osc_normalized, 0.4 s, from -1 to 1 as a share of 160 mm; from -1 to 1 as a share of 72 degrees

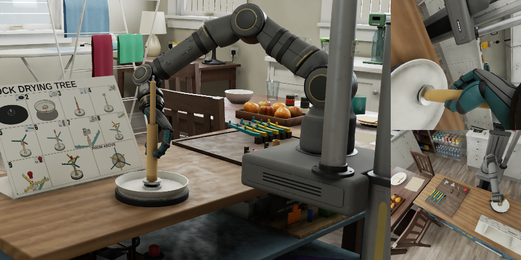R 394 271 114, -3 46 -89, -100 -4 1, 21, tips 13 21 104, 18 55 106, 4 55 105. Base. Camera -724 1235 495, 69 -69 -21, -70 -71 2

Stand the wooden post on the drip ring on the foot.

[0.004, 0.004, -0.013, 0.000, 0.000, 0.000, 0.84, 0.000, 0.000, 0.000, 0.000, 0.000, 0.000, 0.000, 0.000, 0.000, 0.000, 0.000, 0.000]
